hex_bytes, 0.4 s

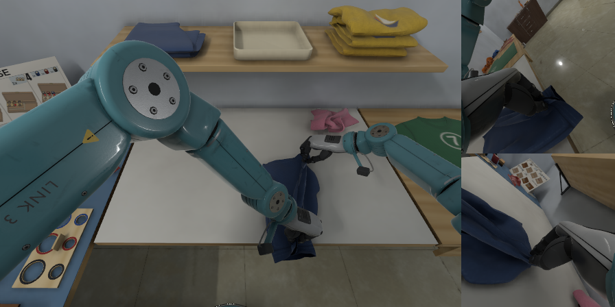R 253 555 448, -24 96 14, -83 -28 48, 0, tips 15 36 124, 20 49 125, 5 50 125. L 170 554 186, 1 100 0, -100 1 0, 0, tips 16 -36 125, 21 -50 125, 5 -47 125. Base. Head 0 50. Camera 606, 0 76 65, 100 0 0

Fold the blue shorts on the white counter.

7FD7BF83F7FC80C800FFF8008008008008008008008008008017C184F88080D81CFFF800800800800800800800800800800800800800800
